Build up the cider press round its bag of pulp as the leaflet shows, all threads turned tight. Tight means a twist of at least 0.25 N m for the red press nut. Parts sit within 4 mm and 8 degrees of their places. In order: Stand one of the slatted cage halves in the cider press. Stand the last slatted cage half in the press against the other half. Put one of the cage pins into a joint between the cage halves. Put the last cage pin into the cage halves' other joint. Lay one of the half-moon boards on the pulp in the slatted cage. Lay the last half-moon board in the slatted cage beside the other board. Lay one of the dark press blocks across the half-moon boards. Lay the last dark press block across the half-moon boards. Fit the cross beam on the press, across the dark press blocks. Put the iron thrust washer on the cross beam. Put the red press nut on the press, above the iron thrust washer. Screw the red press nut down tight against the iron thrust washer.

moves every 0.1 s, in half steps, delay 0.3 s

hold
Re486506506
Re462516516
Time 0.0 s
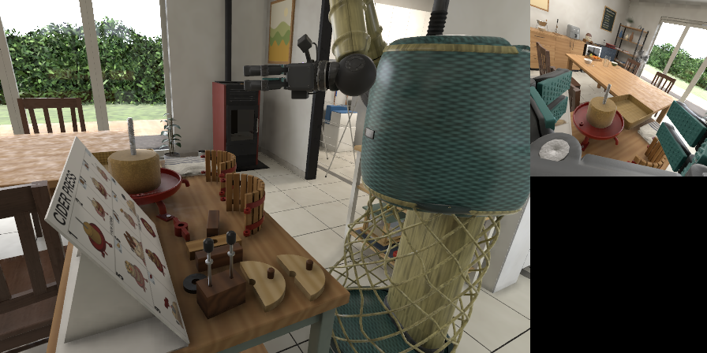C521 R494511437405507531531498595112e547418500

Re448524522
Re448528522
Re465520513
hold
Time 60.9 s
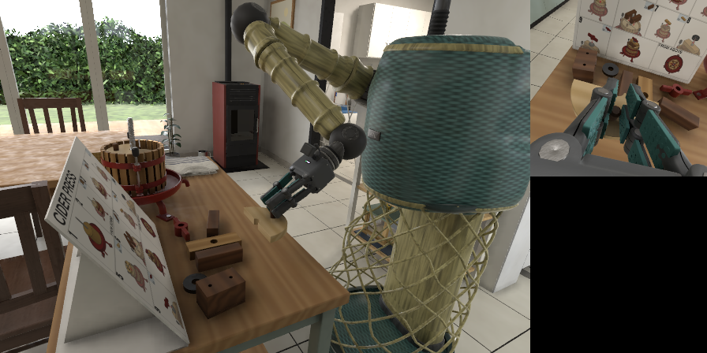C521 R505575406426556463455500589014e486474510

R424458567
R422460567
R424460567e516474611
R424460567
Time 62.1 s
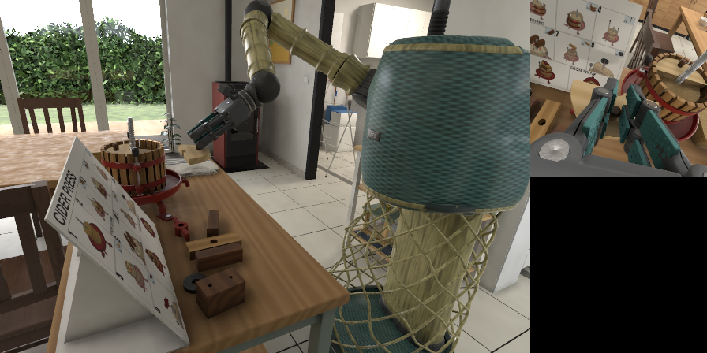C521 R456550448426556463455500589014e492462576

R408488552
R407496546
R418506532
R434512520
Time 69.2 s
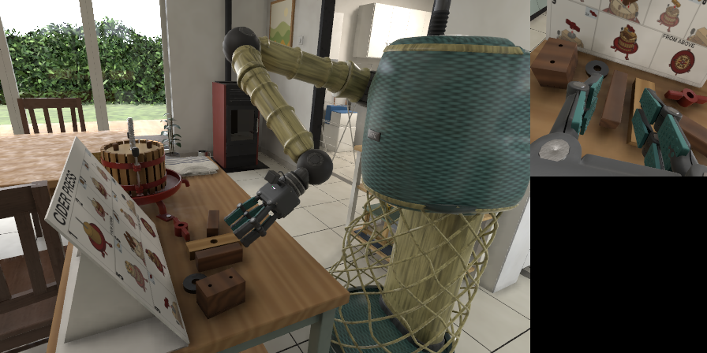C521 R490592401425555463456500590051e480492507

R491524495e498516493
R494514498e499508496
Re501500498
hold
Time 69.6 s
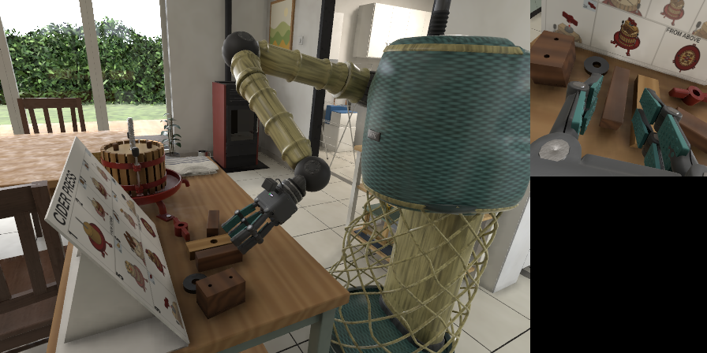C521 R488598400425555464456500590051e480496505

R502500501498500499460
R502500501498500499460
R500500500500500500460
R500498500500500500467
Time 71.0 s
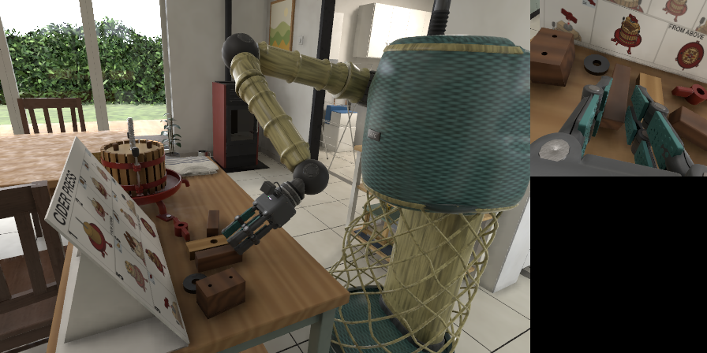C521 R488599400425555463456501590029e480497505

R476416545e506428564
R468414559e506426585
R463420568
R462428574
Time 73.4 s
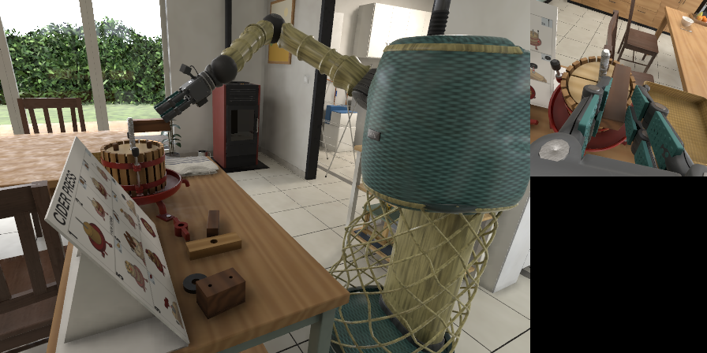C521 R422541483426556463456501590029e507468611

R490512483
hold
R502502494500498500500
hold
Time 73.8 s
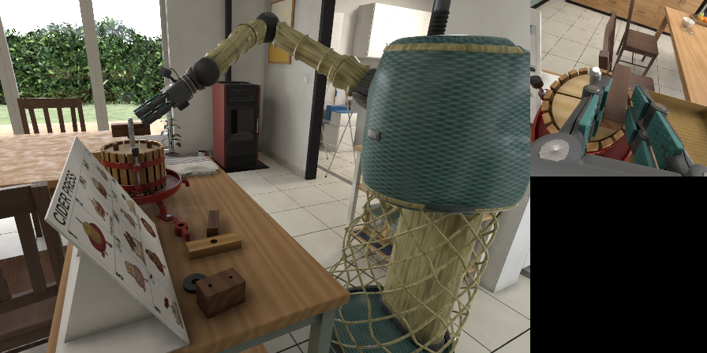C521 R411544477425556463456501590029e500469601

hold
hold
R501498502
R502506501
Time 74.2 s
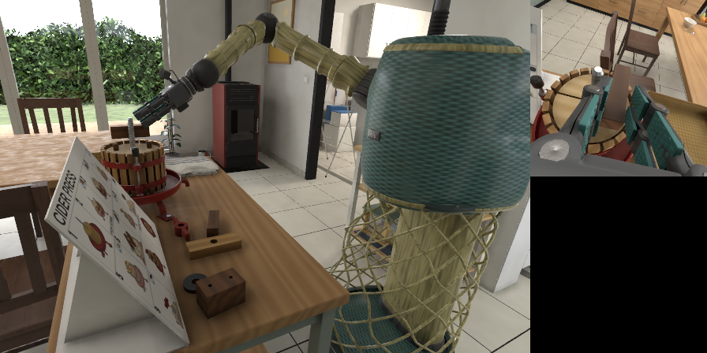C521 R411545476426556463456501590029e499469600

R506522495500502500500
R504534493
R502534494
R501522498
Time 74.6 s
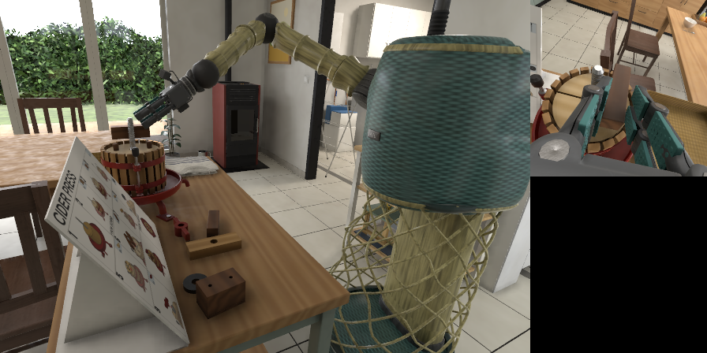C521 R411546476426556463456501590029e499469600

R502510501
hold
hold
hold
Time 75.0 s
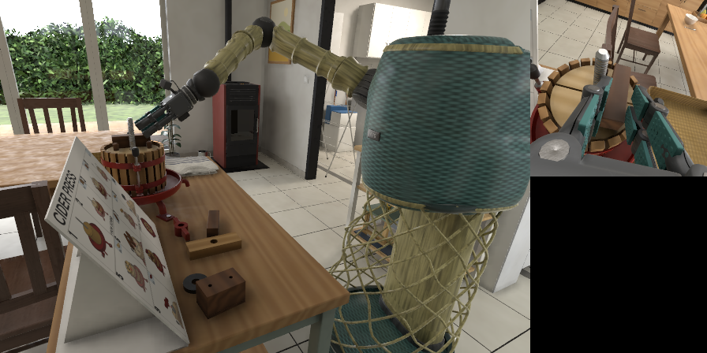C521 R411552476425556463456501590029e497473599

hold
hold
R501500496
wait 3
R500500500500500500510
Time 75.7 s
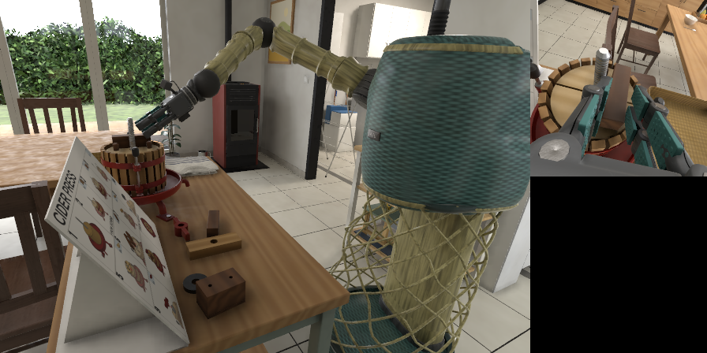C521 R412552475425556463456501590029e497473599

R500500500500500500507
hold
hold
R508488502
R521470506
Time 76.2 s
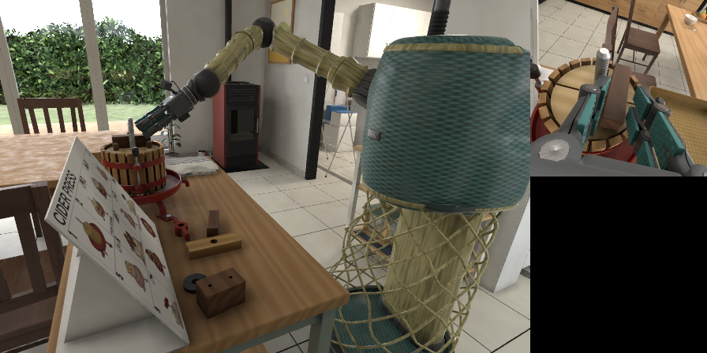C521 R411552475425556463456501590036e497473599

R540464505500496500516
R559470497500488500500
R573492484500476500500
R586518469500460500500
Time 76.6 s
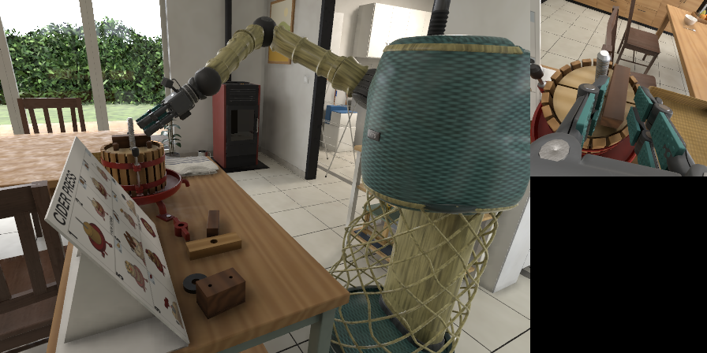C521 R414548476425556463456501590036e500471602

R587540459500448500500
R582554453500444500500
R575564451501442498500
R571568450501442498500
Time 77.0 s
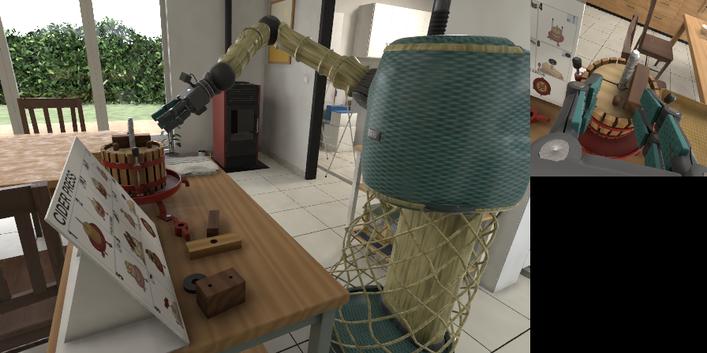C521 R429547473433555451441501581052e503471608

R568572451500442500500
R568574451500442500500
R566576453500442500500
R564578452500444500500
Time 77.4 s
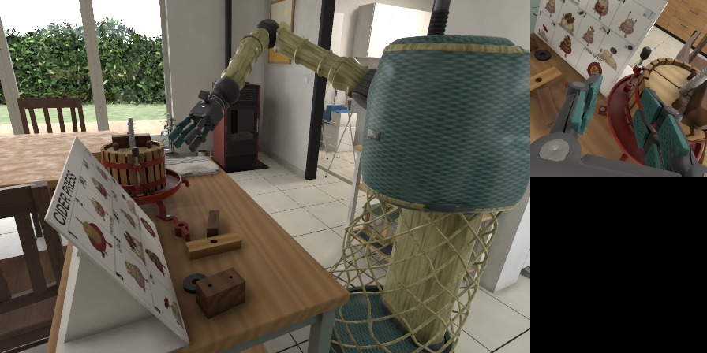C521 R445560463458556428414500551052e501474607

R559580455500448500500
R552580457500454500500
R539572466501468498500
R522556475501484498500
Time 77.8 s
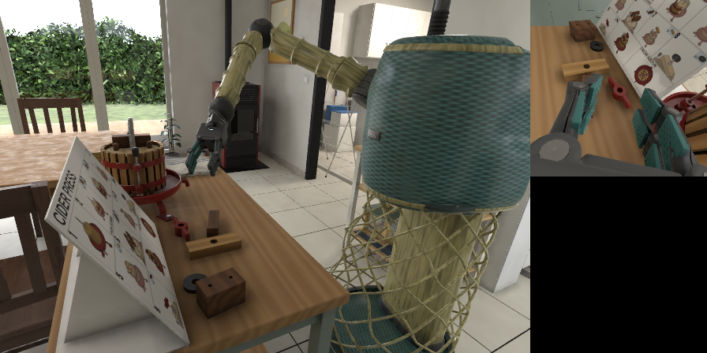C521 R459576453490556418401500511052e494475595

R508534486
hold
R500502500
R501498498
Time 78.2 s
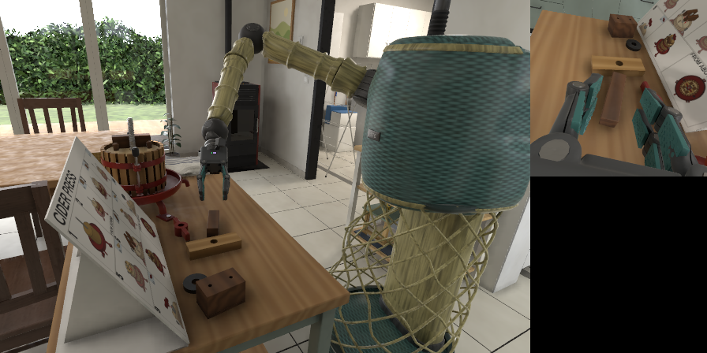C521 R467591445511556418401500487052e486482582

R500500500
R501506498500502500500
R500518492499504502500
R501526488499504502500
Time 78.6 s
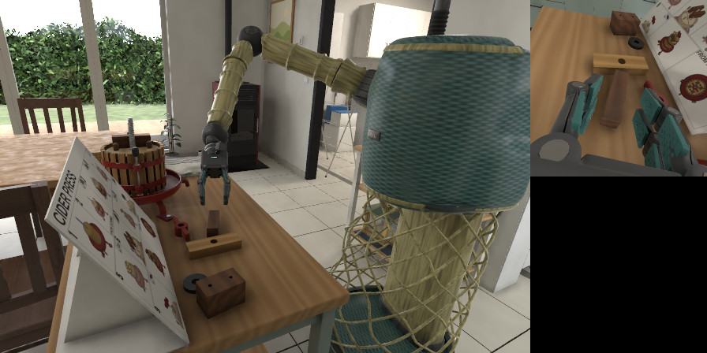C521 R468593445511556418401500487052e485483582

R501526488500504500500
R500518492
R503508497
hold
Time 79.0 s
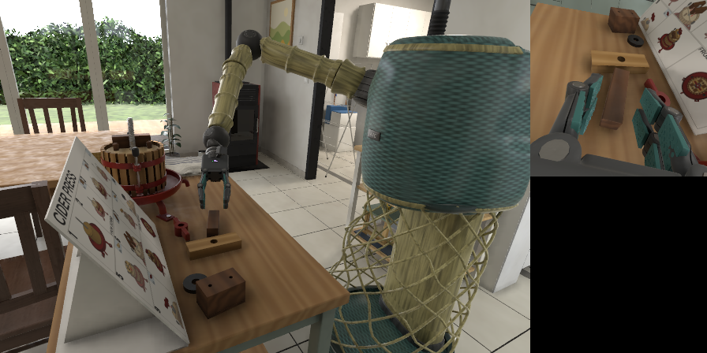C521 R468596443509556417401500489052e484488582

hold
R500500500500500500460
R500500500500500500460
R500500500500500500460
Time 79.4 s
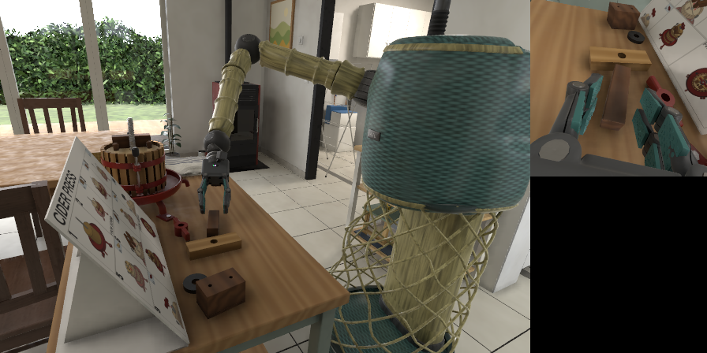C521 R468598442508556417400500490052e483491582

R501500498500500500471
hold
hold
hold
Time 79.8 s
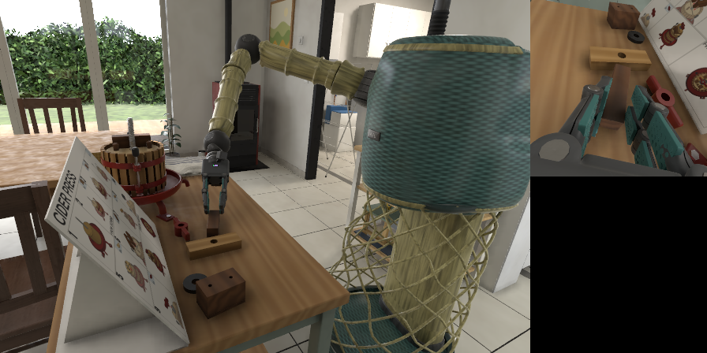C521 R468598442508556417400500490029e483491582

hold
R498474501
R493444502
R480416505502506501500
R469402508500514500500
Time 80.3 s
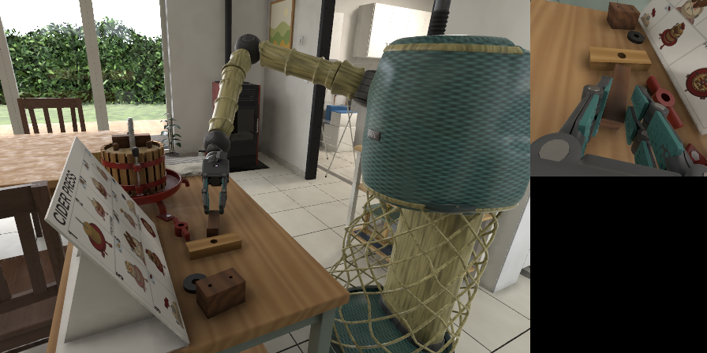C521 R468598442508556417400500490029e483491582

R459396511500532500500
R454396514500550500500
R454396516500558500500
R454398516500558500500e530488553
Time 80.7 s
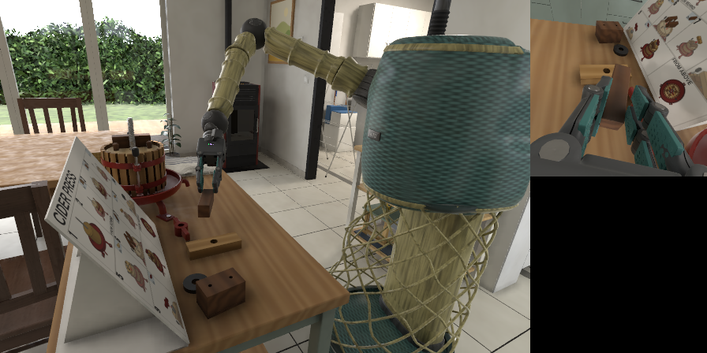C521 R463580444501556417400500498029e488476583

R449400518498558499500e525484534
R444402521498558499500e522476519
R434410525499560502500e515472498
R425426530501560502500e509470484
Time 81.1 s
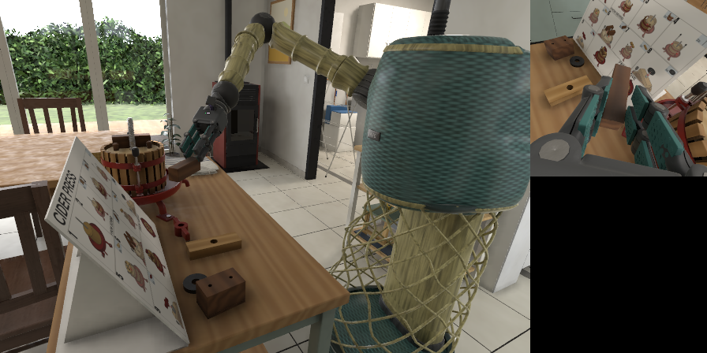C521 R452558447468556424408500539029e496470594

R409454534500560500500
R400484537500556500500
R409512532499542502500
R431526523499526502500
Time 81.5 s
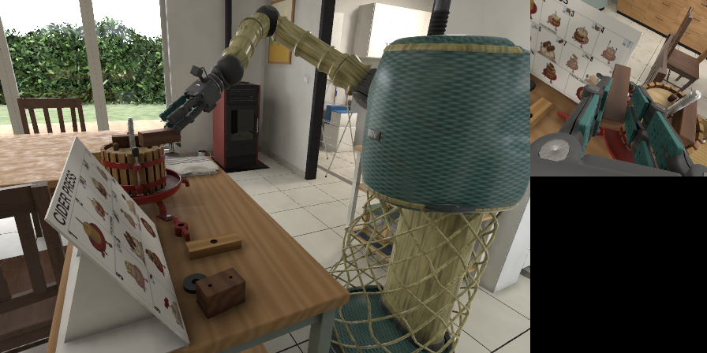C521 R438540454438556444433500574029e500463595

R458528515500514500500
R481522507
R496512501
hold
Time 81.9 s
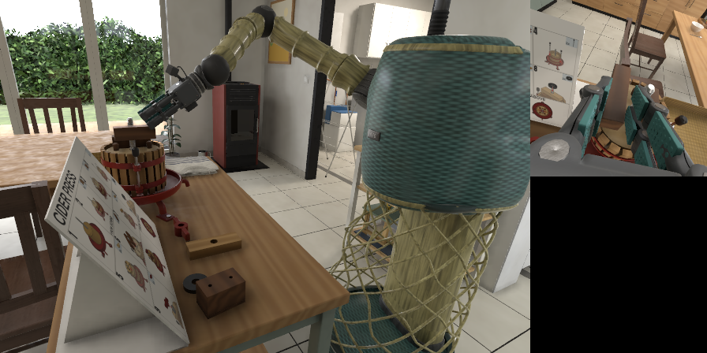C521 R420542460426556463456501590029e496464589

hold
hold
R497516503
R496530507
R496536507499500502500
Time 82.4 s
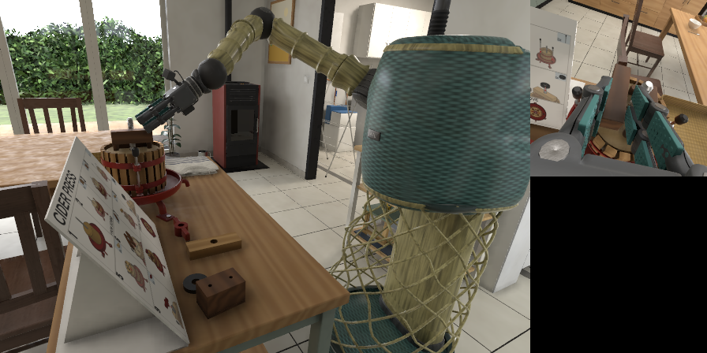C521 R419544460426556464456501590029e495466588

R499530504
R502516501
hold
R502500499
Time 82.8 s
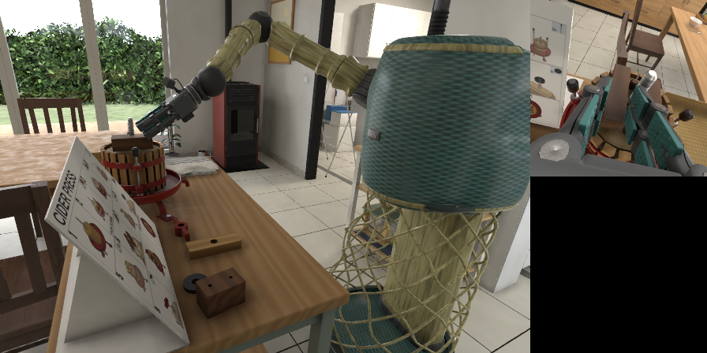C521 R418551462425556463456501590029e493469588

hold
R500500500500500500510
R500500500500500500507
hold
hold
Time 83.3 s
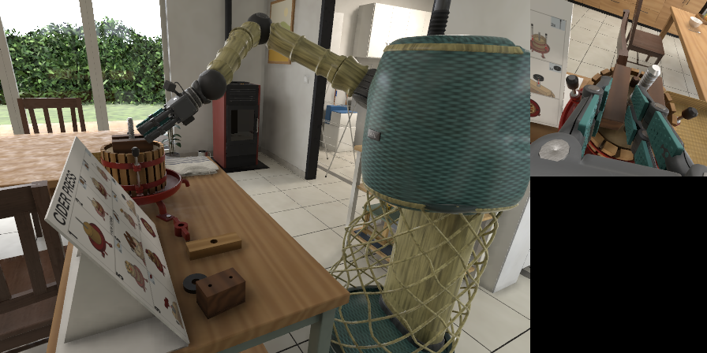C521 R418552462425555463456501590029e492471588

R502498499
R510484501
R524470503500500500528
R547470489
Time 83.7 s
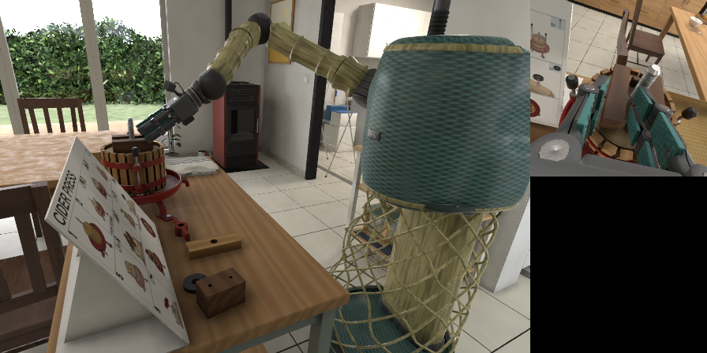C521 R418552462425555463456501590036e492471588

R565480469
R575506449
R576530439
R575548436
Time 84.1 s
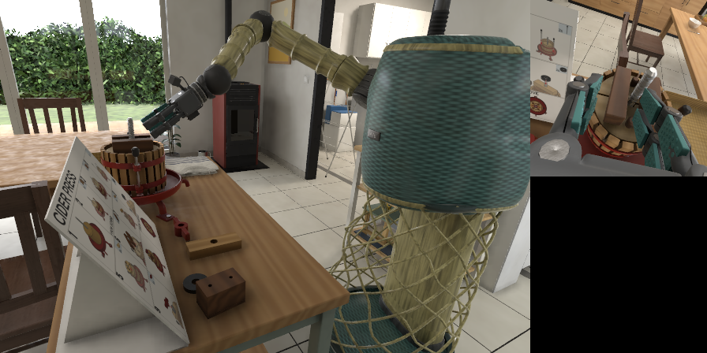C521 R424547461425555463456501590063e494468590

R571554435500498500500
R569558435
R567560436
R565560434
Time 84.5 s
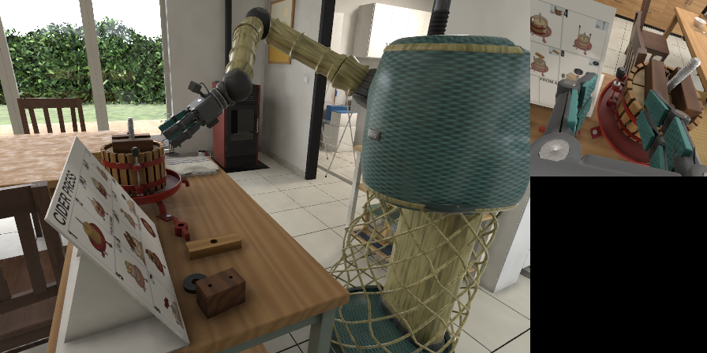C521 R440552450425555464457500590064e490468579

R565560434
R565560434
R565560436500498500500e481534403
R563562435
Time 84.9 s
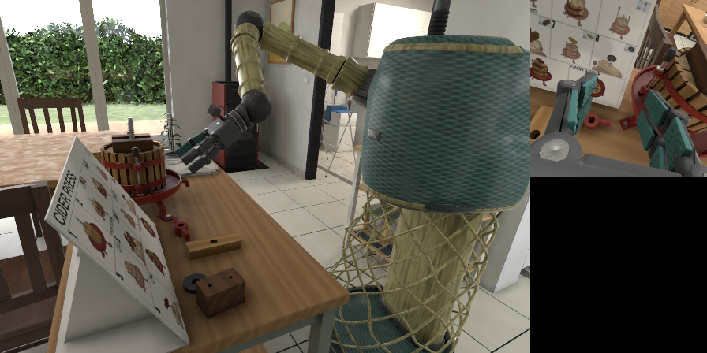C521 R454565436426555463456501590064e483474561

R558564436
R549570439
R537572446
R519562464500498500500
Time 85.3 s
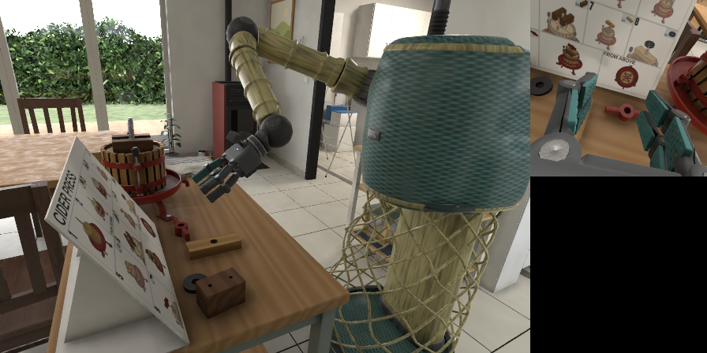C521 R470580420426555462455501589064e478485535

R503546482
R495524494
hold
hold
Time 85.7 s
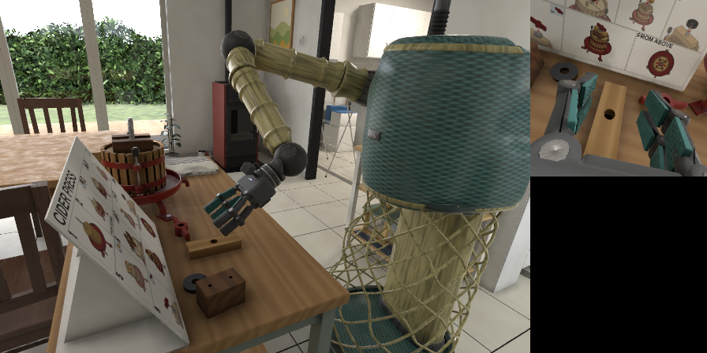C521 R476594410426555462455501589064e476496522

hold
hold
hold
hold
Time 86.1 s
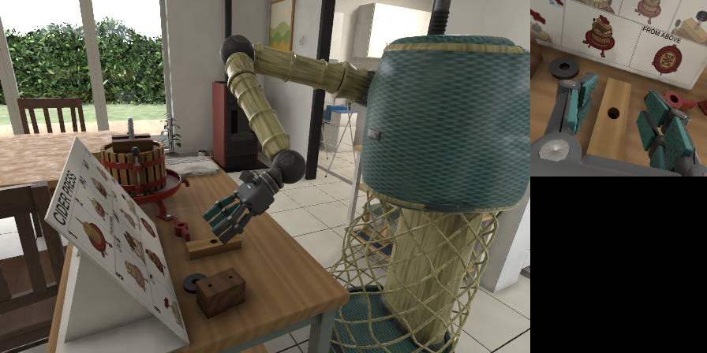C521 R476596410426555462455501589064e476497522

R499498502
hold
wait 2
R495518494
R490534493
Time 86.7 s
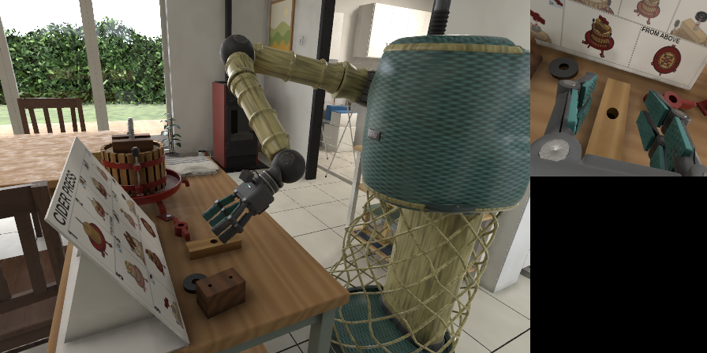C521 R475596410426555462455501589064e476497523

R488540492
R491534495e500518485
R495518496e501508490
hold
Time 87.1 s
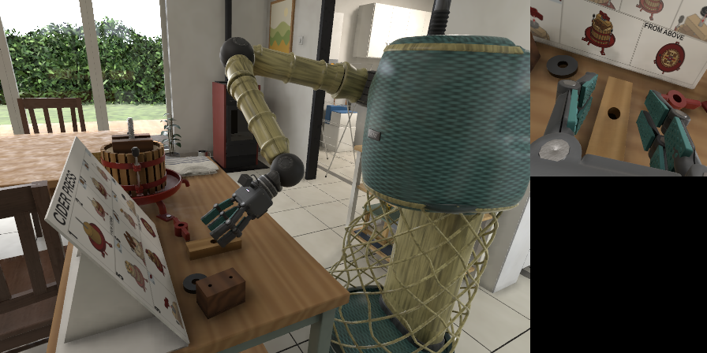C521 R474599409426555462455501589064e476500522

hold
R500500500500500500460
R500500500500500500460
R502500501500500500460
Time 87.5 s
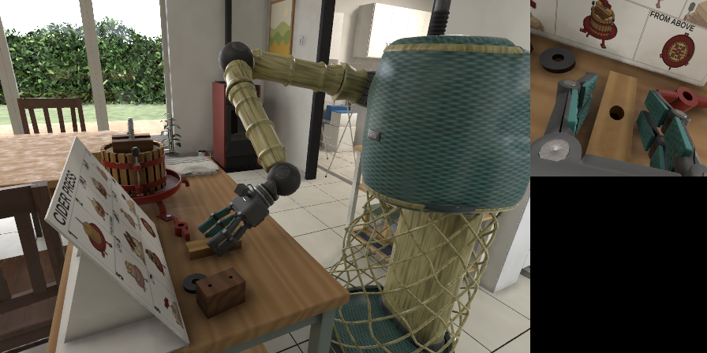C521 R473604408426555462455501589064e475502520

R502500501500500500460
R500500500502500501490
R500500500500500500490
R500500500500500500490
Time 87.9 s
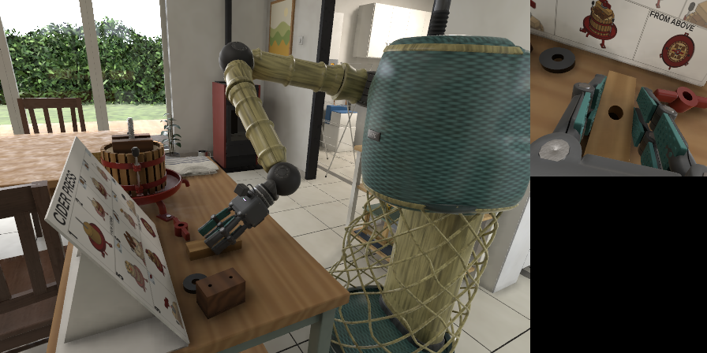C521 R473604408426555462455501589043e475502520

hold
hold
hold
hold
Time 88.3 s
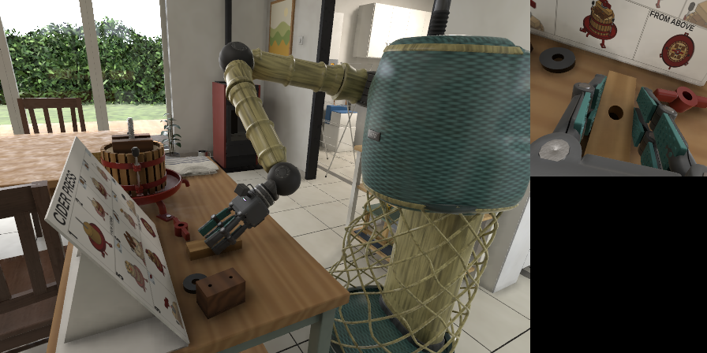C521 R473604408426555462455501589043e475502520

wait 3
R498476501
R492448506500498500500
R476424518500492500500
R461416532500482500500
R448416543500468500500
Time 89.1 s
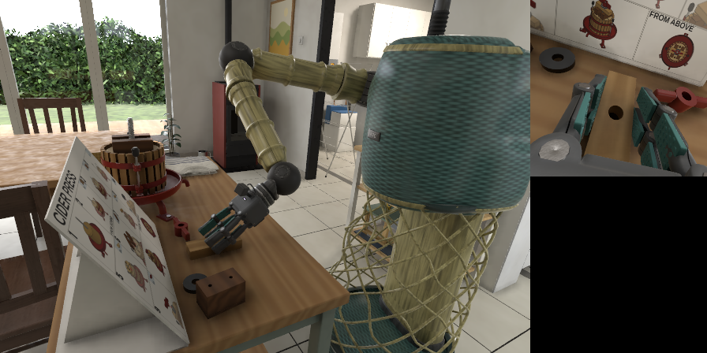C521 R473603408426555462455500589043e476501520

R442420548500458500500
R442422550498452499500e529434644
R441424552501450498500e537436636
R441424553500450500500e543440617
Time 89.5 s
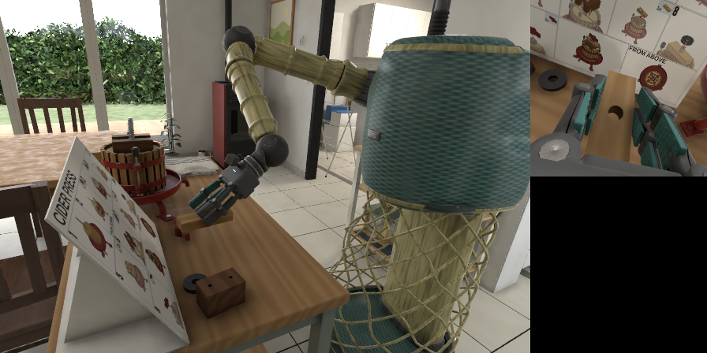C521 R463584416433555450440500580043e478484546

R441424553500450500500
R443424554500450500500
R443422552500452500500
R443422552500452500500
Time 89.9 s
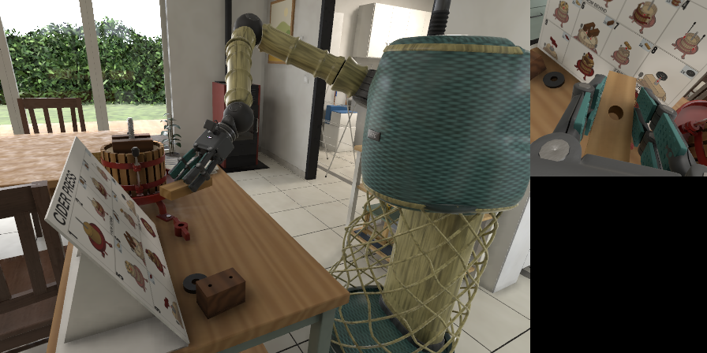C521 R452569425452555432418500557043e484473566

R443422552502450501500
R441422552502450501500
R441424552502452501500e506490495
R438430555500452500500e490512493
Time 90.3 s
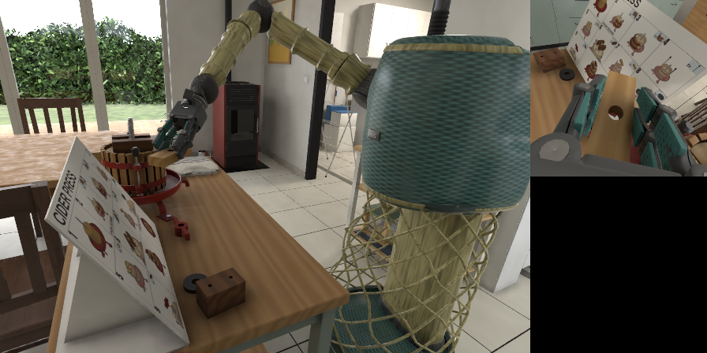C521 R440553436480555419403500524043e494459577

R431438557500452500500e476526481
R422452559500452500500
R419470557500456500500
R426490547501470498500
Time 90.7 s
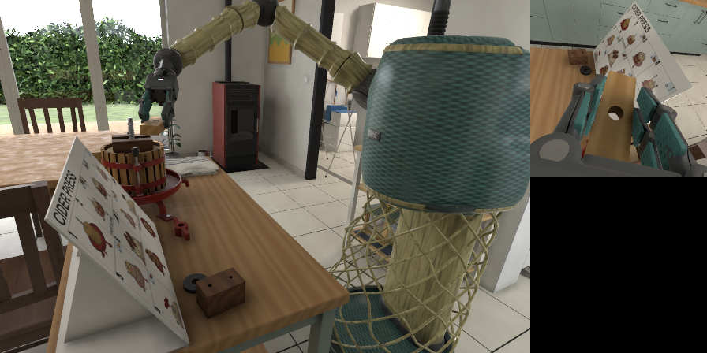C521 R426535450514555418401500483043e495457576

R437504538500482500500
R462512522
R483514510
R496508501
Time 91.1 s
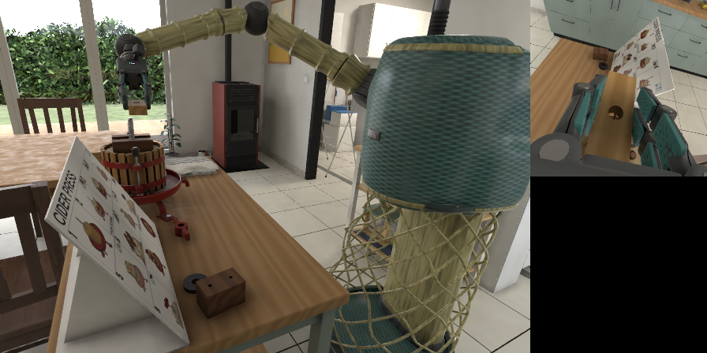C521 R412529460535556424409500459043e489465569

R499502498
hold
hold
hold
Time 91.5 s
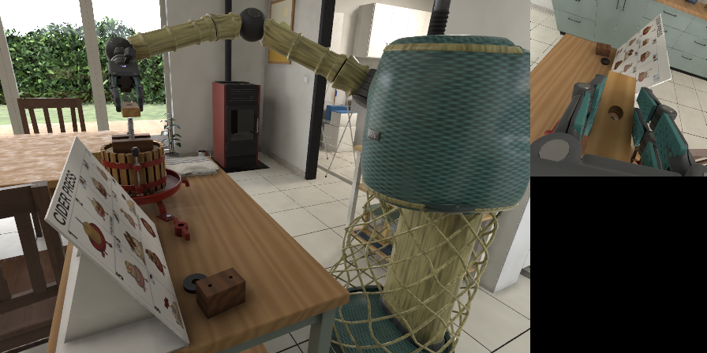C521 R406532464537555425410500455043e486470566

hold
hold
hold
R502498499
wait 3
R499506498
R497512495501500498500
R499518496
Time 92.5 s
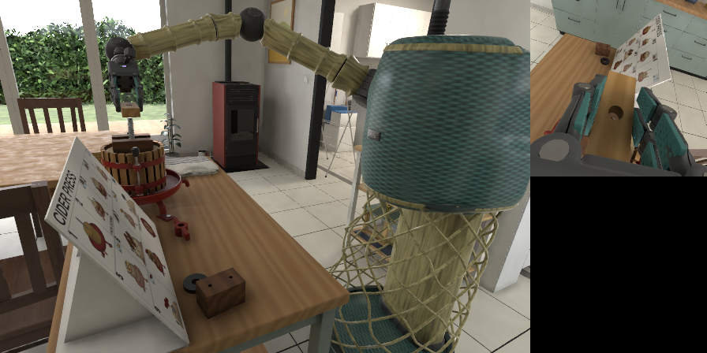C521 R406532463537556425410500456043e486470566

R501524498
R502532501
R500538500
R501544498
